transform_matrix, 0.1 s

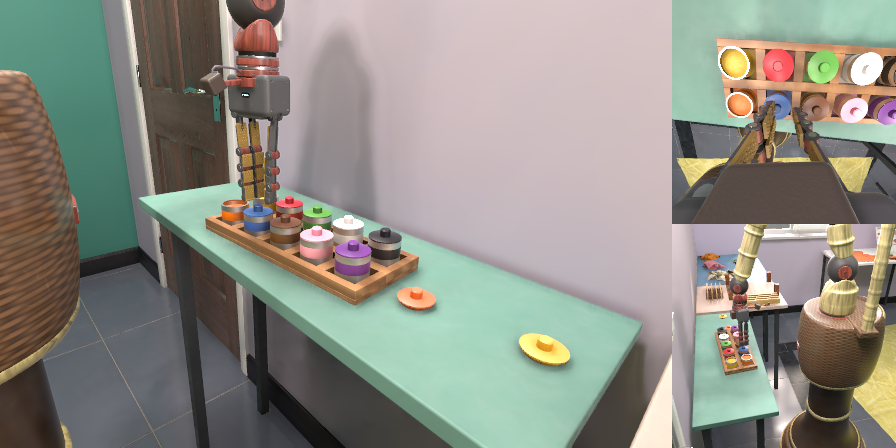R 462 -68 96, 0 0 -100, 28 -96 0, 28. Camera 184 -646 275, 56 75 -35, 81 -59 4
matrix: 0.961 0.278 0.000 0.462 0.278 -0.961 0.000 -0.068 0.000 0.000 -1.000 0.096; gripper: 0.028

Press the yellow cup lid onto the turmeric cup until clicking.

matrix: 0.961 0.278 -0.003 0.475 0.278 -0.961 0.000 -0.113 -0.002 -0.001 -1.000 0.099
